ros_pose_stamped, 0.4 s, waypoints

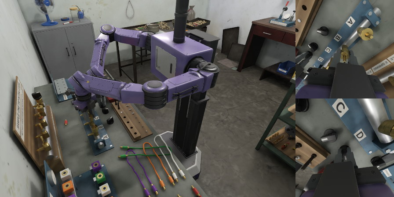R 482 -143 862, 0 0 -100, 87 -48 0, 16. L 584 29 938, 0 0 -100, 86 51 0, 27. Base. Camera 634 740 1548, -37 -70 -61, -88 48 -1
right_pose: {position: {x: 0.4817, y: -0.1434, z: 0.8617}, orientation: {x: -0.862, y: -0.508, z: 0.001, w: 0.002}}
right_gripper: {position: 0.0157}
left_pose: {position: {x: 0.5840, y: 0.0290, z: 0.9377}, orientation: {x: 0.494, y: 0.869, z: 0.000, w: 0.000}}
left_gripper: {position: 0.0268}
base: {forward: 0.0000, left: 0.0000, turn_left: 0.000}

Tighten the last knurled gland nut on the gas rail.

right_pose: {position: {x: 0.4818, y: -0.1434, z: 0.8616}, orientation: {x: -0.862, y: -0.508, z: 0.001, w: 0.002}}
right_gripper: {position: 0.0003}
left_pose: {position: {x: 0.5844, y: 0.0289, z: 0.9372}, orientation: {x: 0.211, y: 0.977, z: 0.000, w: 0.000}}
left_gripper: {position: 0.0418}
